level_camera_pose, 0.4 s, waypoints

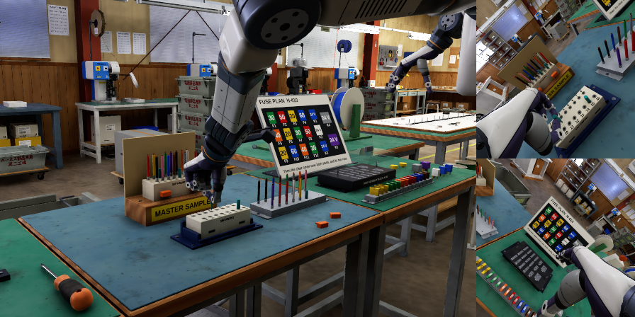R 547 51 1380, 0 100 0, -80 0 59, 96, tips 15 -12 123, 21 106 124, 4 106 125, -13 107 122, -28 104 102. L -58 290 918, -4 100 7, 47 8 -88, 0, tips 18 -36 106, 19 -54 108, 7 -45 63, -10 -43 56, -22 -42 51. Base. Camera 372, 0 20 98, 100 -2 0
R637513595500600500420500559096t500500500i500500500m500500500r500500500l500500500 L485572480496600507547508412000t500500500i500500500m500500500r500500500l500500500 B500500500

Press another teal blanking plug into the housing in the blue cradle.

L484573481498600509548509412000t502485491i503514491
